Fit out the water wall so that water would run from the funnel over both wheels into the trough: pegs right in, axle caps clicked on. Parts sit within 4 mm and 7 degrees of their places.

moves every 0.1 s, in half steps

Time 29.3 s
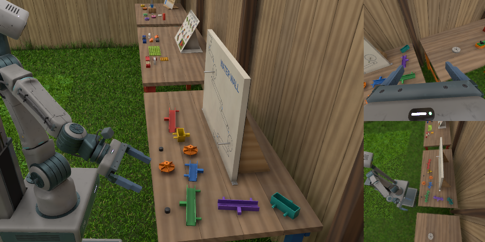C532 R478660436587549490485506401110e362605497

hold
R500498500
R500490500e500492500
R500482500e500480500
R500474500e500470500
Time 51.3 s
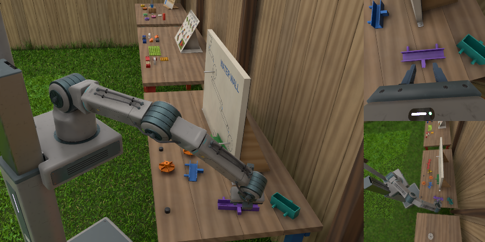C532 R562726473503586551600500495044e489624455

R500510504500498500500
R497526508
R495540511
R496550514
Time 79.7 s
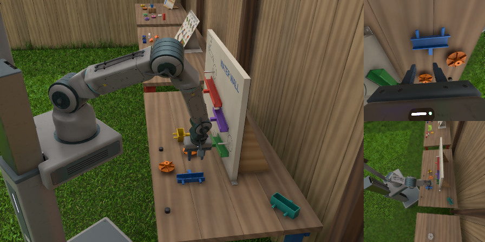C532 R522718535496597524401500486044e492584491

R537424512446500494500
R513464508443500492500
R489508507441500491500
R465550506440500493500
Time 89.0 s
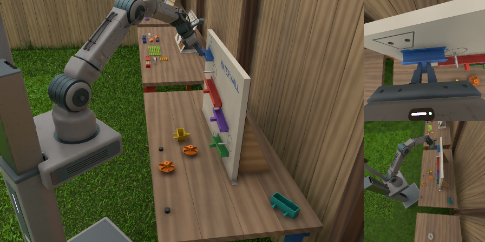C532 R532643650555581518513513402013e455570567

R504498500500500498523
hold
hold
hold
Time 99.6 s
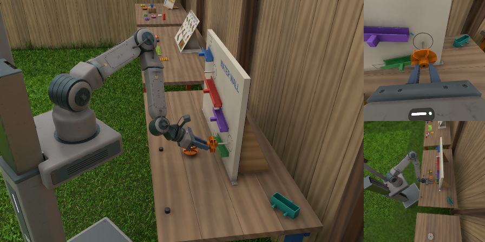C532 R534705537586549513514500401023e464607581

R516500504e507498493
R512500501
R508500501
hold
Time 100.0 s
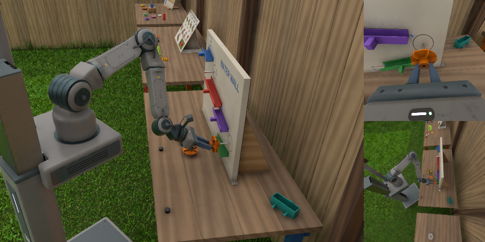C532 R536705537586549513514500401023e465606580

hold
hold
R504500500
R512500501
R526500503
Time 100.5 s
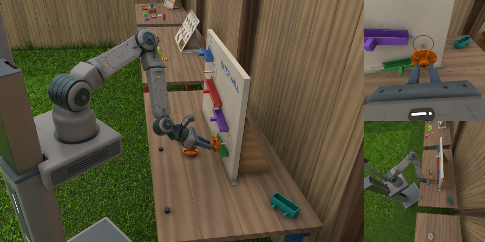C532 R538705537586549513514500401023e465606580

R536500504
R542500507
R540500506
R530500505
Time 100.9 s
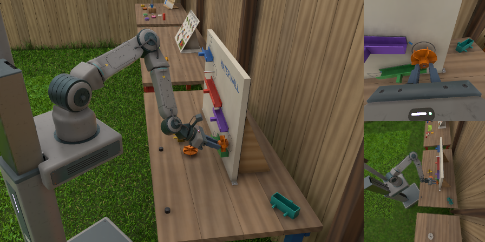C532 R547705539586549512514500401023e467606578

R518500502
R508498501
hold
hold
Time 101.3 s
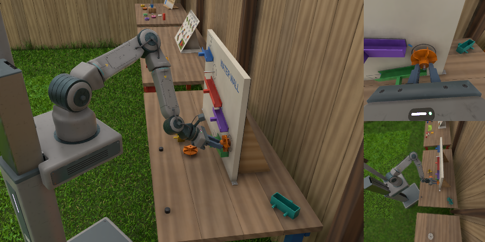C532 R548705539586549513514500401023e468606578

R500500500500500500521
hold
hold
hold
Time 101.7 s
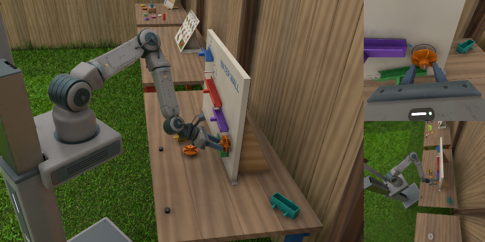C532 R548705539586549513514500401044e468606578

hold
hold
R494500499
R488500499
R472498497502502500500
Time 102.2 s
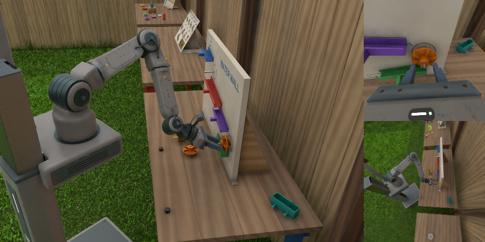C532 R546705539586549512514500401044e467606578

R456496497506502501514
R447498502517506506500e496476496
R451502509529512509500e508464483
R464506516543520515500e520456466
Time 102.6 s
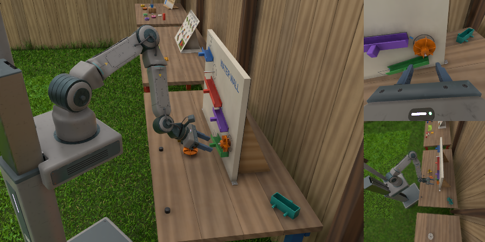C532 R536705539584552514507516402058e467602577

R475508523552524520500e529452453
R483510528558526523500e535452443
R485510528560528525500
R485510528557530527500
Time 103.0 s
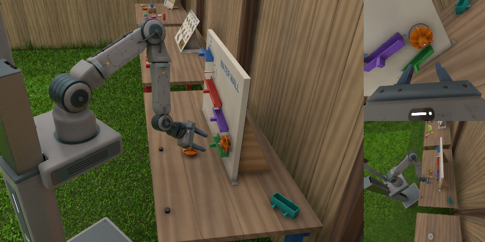C532 R532707545579558521481555418058e473592566

R483510528555530526500
R483512528553532528500
R483510528551532528500
R483510528551534530500e527476441
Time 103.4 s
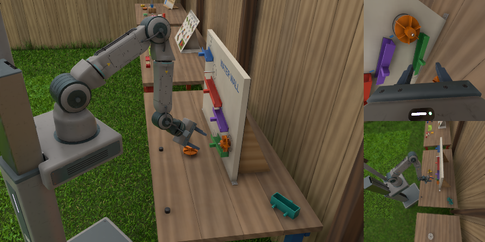C532 R528709551572564526452574452058e479586555

R483510528549536530500e527480439
R483510528547536531500e523484442
R481512528547536531500
R481510526545538533500
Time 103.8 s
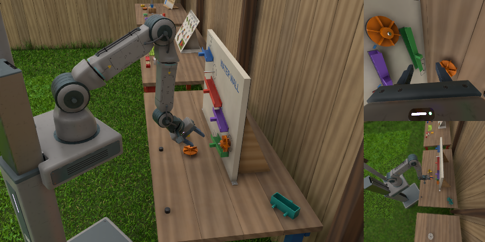C532 R524712557565570531428569495058e484582543

R483510526543540533500
R483510528541540533500
R483512528540542535500
R483510526538542534500
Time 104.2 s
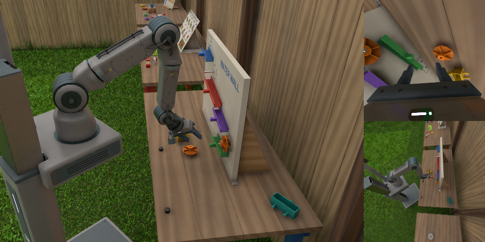C532 R521714563557575533419545537058e488582534

R483510526536542534500
R481510526532544534500e517510456
R483510526530544534500e517512460
R485508523527538529500
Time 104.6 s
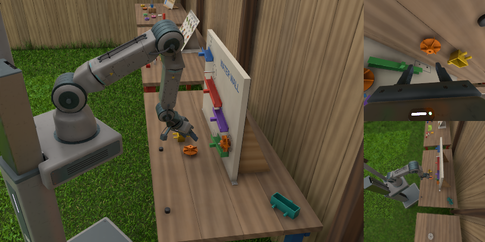C532 R517716569549580535429513570058e491583525

R488506517522532523500
R491504511512520515500
R495502506505510509500
R498502502
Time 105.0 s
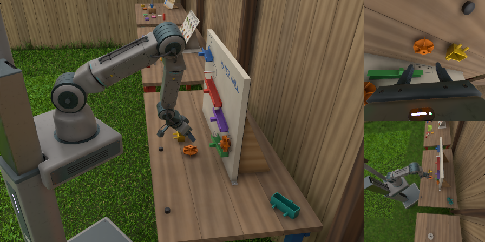C532 R515717571545582535439500579058e492585522

hold
hold
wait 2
R502504500
R502510502
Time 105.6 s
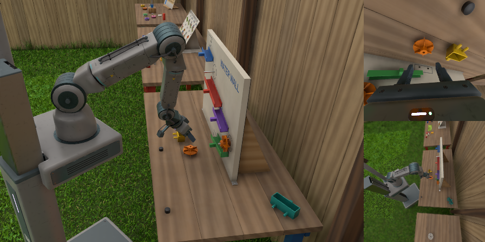C532 R515718571545582535439500579058e493585522

R506526505
R507540507
R509548507
R513548508
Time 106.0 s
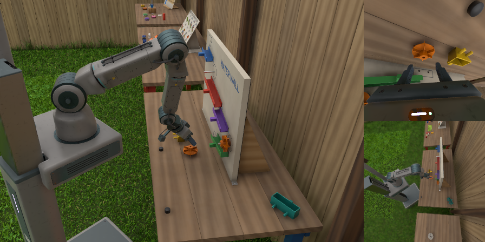C532 R517725572545582535438500579058e496593524

R511542507
R507532507
R504518504
hold
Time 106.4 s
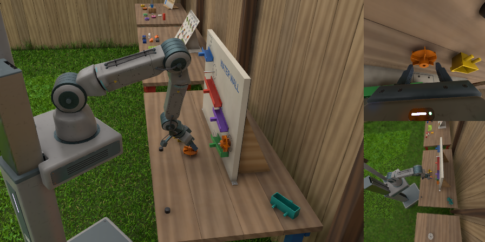C532 R518732573545582535438500579058e498600526

R500502500
R500500500502500500460
R500500500502500500460
R500500500500500500460
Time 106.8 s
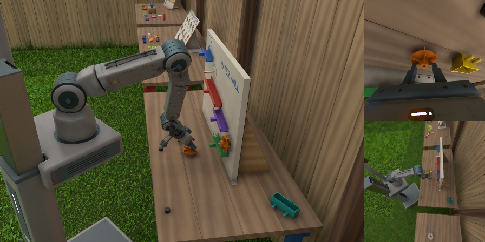C532 R519732573545582536438500579040e498600525

R500500500500500500475
hold
hold
hold
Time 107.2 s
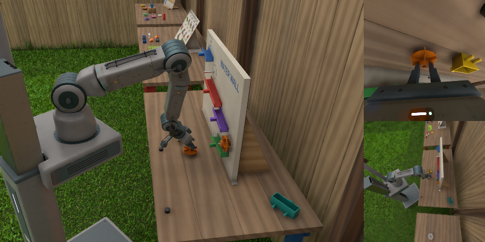C532 R519732573545582536438500579023e498600525

hold
R500496500
R500488500
R500472502496496498500e490474503
R499458508495492493500
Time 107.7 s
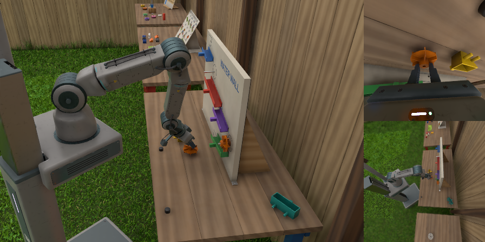C532 R519730573545582535438501578023e497597525

R498448518487482487500
R497444526480470480500
R498444534475462473500
R496446538471458471500
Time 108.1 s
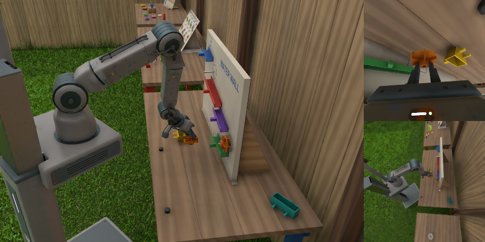C532 R518718579550580535425519563023e489586535

R498446540467456470500
R497446542465456470500
R498446540463458468500
R496448540461458469500e422462570
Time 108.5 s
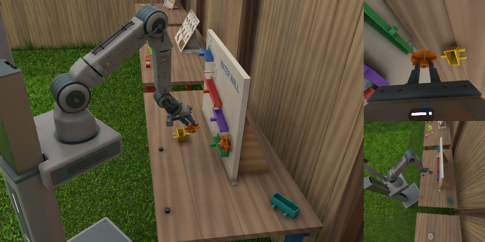C532 R518707587556576532418549528023e474575552

R496448540461458469500
R498448540461460471500
R498448540459460471500
R498448540457460471500
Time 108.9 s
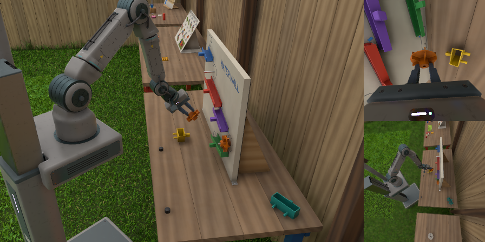C532 R517697595562573530426567491023e457569564

R498446540457462473500
R498448538455464473500
R498448538453464473500
R498450538453462475500
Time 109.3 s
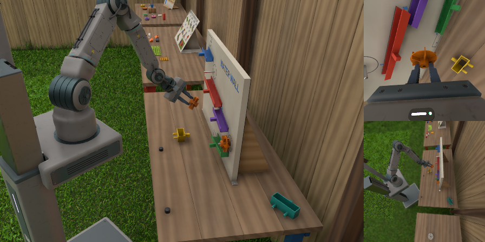C532 R517684604569568524452568445023e436567575

R498450538450464476500
R498450538450466476500
R496448540448466478500
R498448538448466478500
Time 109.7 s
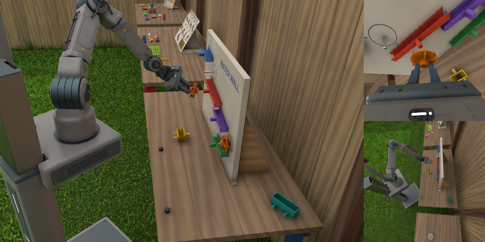C532 R516673612575564519481547414023e413572584

R498448538448468478500
R498450536448470480500
R498456532453474485500
R501464524461478488500
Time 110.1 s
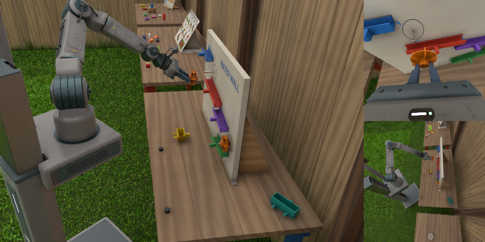C532 R516662620580559513507513401023e397581589

R502478514475486491500
R499490508488494497500
R500496502496498500500
hold
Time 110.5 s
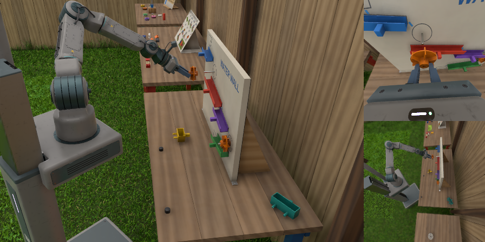C532 R516659623581558511514500401023e395583590

hold
hold
R500500500
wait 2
R504500500
R508498501
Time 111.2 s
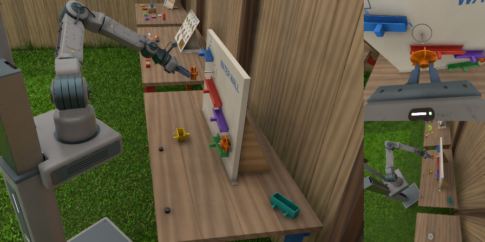C532 R516659623581558511514500401023e395583590

R518496504
R526494505
R528496505
R526496503
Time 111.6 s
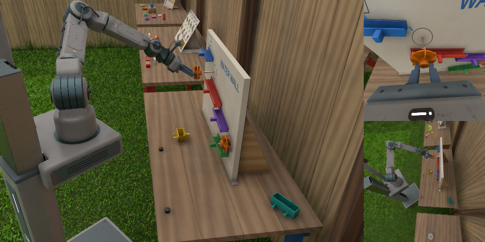C532 R520658623581558511514500401023e400583590

R522496504
R520498502
R514500502
R508500501
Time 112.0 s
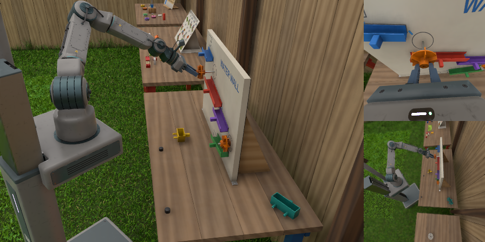C532 R525658624581558511514500401023e403583591

hold
R500500500
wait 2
R506498501
R512498501
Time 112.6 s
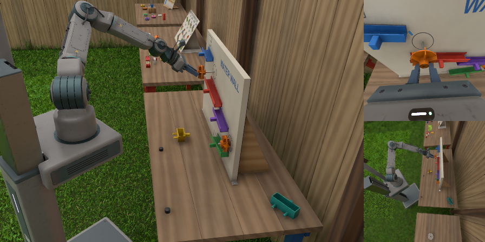C532 R525658624581558511514500401023e404583591

R526500505
R536500506
R542498507500500498500
R542498507
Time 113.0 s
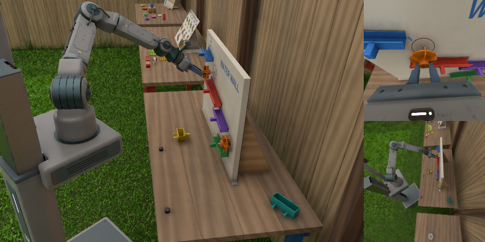C532 R531658625581558511513500401023e410584592

R530498505
R518498504
hold
R502498500
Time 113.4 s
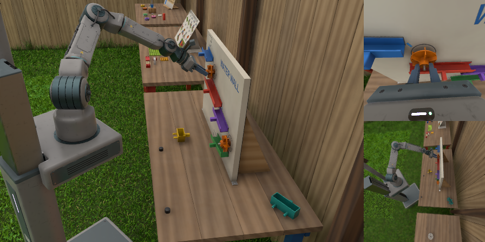C532 R537658626581557511513500401023e414585592

hold
hold
R500498500500500500521
hold
hold
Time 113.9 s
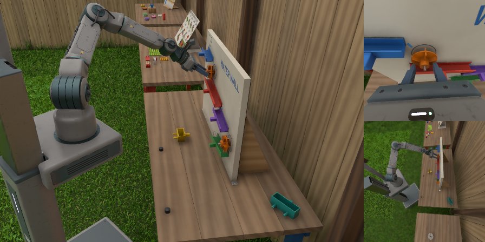C532 R537658626581557511513500401044e414585592

hold
hold
R500500500
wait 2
R496500500
R488500497
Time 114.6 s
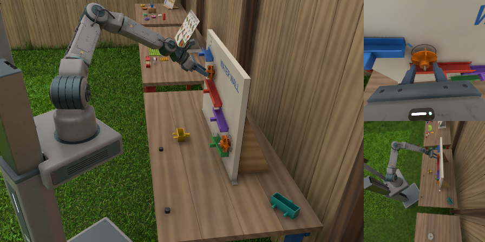C532 R536658626581557511513500401044e414585592

R471500493502500500500
R456502483506502501512
R452510464514508504500
R460520443523514507500
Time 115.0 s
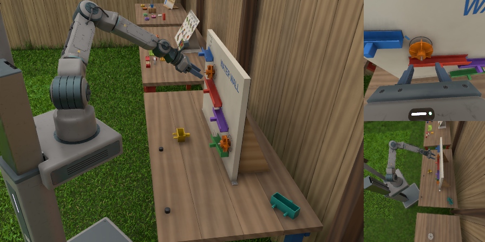C532 R530658623581557512512503401056e408582590

R477534421535520512500
R489544404545524515500e564428451
R496550395547528515500e598422434
R498550393547530515500e615430424
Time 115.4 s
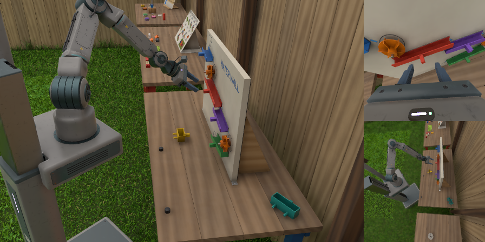C532 R525667603578561516492535406056e419568581

R498548393548530517500e622446419
R498548395548528519500e620464419
R498548395546530519500e614480420
R498550395546530521500
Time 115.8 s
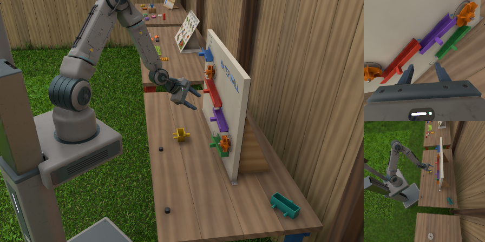C532 R524678580574564521467562428056e444560564

R498552393544532521500
R500552391544532521500
R498552393542532523500
R498552391541532525500
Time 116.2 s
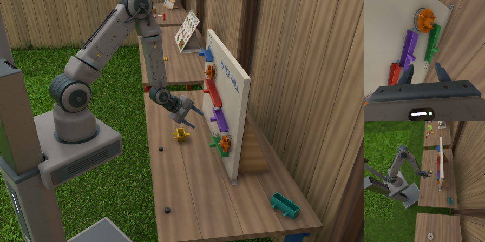C532 R524688561569567526446572457056e465563547

R500552389541534525500
R498552391540536525500
R490550392540536525500
R482548393538538524500e556538375
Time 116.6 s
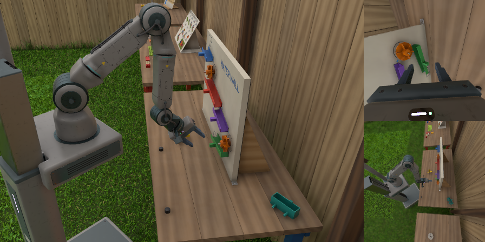C532 R523700535563571530425566500056e482570525

R469546396535542526500
R457544399533546526500
R445544401533548526500
R439542401534548524500
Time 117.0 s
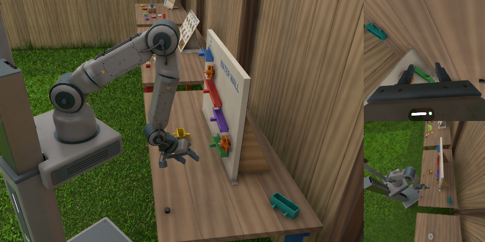C532 R514710513559575528421546541056e490578500

R439540401532550524500
R438540403532550524500
R438542405530550523500
R440540405530550521500e467534380
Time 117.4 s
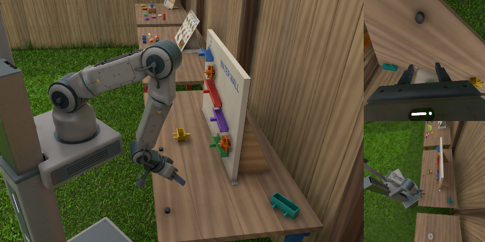C532 R501719493556579525438520576056e488586474

R447534418526544519500e462528393
R457528433520536516500e463520417
R474518459511522511500
R486510478506512505500
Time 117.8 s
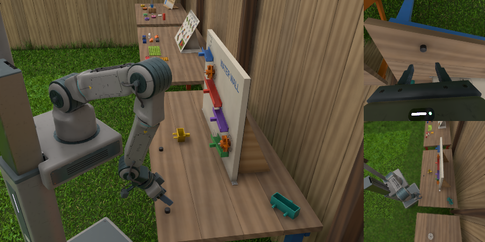C532 R491725478553582523459501591056e481591457

hold
hold
hold
hold
